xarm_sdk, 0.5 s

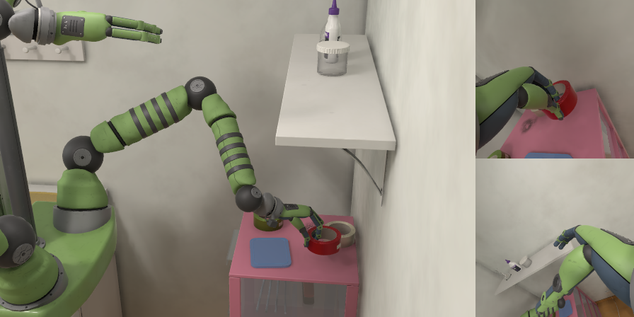R 376 -200 1694, 36 87 -34, 93 -37 4, 118, tips 15 -28 141, 23 110 144, 6 110 144. L 748 216 978, 35 16 -92, -84 -38 -38, 12, tips 15 -29 147, 23 -56 143, 6 -57 143. Camera 740 -1302 1955, -12 90 -42, 99 13 -1
right.set_servo_cartesian([376.4, -200.1, 1694.4, 173.9, -70.0, 74.0])
right.set_gripper_position(850)
right.move_thumb(15.1, -27.7, 140.8)
right.move_index(23.2, 110.2, 143.8)
right.move_middle(6.2, 110.4, 143.8)
left.set_servo_cartesian([747.6, 216.0, 978.4, -157.5, -0.1, -65.7])
left.set_gripper_position(89)
left.move_thumb(15.4, -28.7, 146.8)
left.move_index(22.9, -55.6, 143.5)
left.move_middle(6.4, -56.7, 143.5)

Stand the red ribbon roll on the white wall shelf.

right.set_servo_cartesian([376.3, -200.1, 1694.5, 173.7, -70.0, 74.2])
left.set_servo_cartesian([698.8, 172.5, 1086.0, -157.8, 0.2, -69.0])
left.set_gripper_position(0)
left.move_thumb(17.4, -44.6, 145.8)
left.move_index(21.7, -45.2, 139.1)
left.move_middle(6.1, -50.7, 141.0)
